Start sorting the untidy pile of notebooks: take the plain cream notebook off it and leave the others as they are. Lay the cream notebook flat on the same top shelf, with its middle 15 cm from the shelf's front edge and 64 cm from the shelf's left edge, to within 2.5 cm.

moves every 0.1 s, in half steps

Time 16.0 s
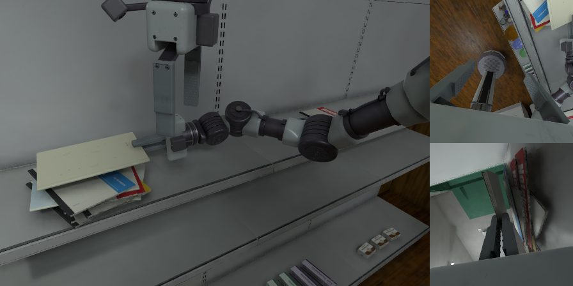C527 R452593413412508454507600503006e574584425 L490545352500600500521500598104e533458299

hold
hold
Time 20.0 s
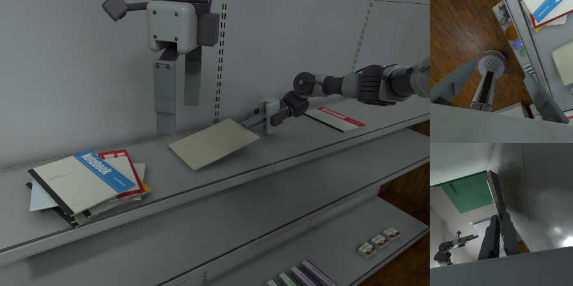C527 R525600464418523447519597512012e616555451 L490545352500600500521500598104e533458299

R504508496511500483500
R501514494517500475500
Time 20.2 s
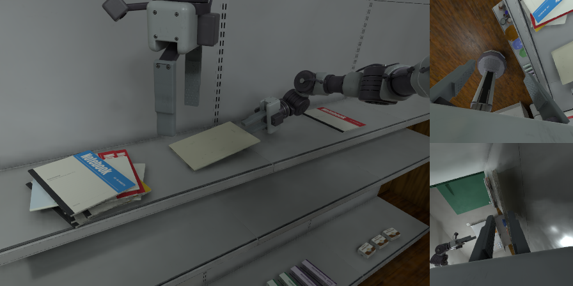C527 R526601464420528448524596515029e617554452 L490545353500600500521500598104e533458299

R501520494520500470500e508476506
R503524495520500468500
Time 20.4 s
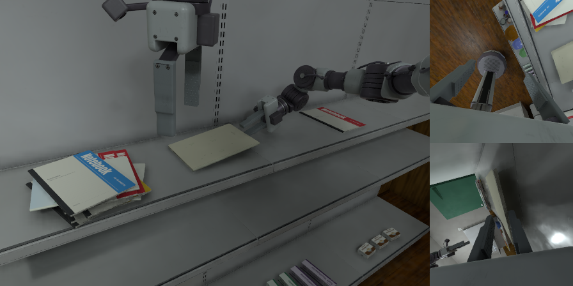C527 R525603464423540450533592522028e618552452 L490545352500600500521500598104e533458299

R503522495520500470500
R504518497518500473500
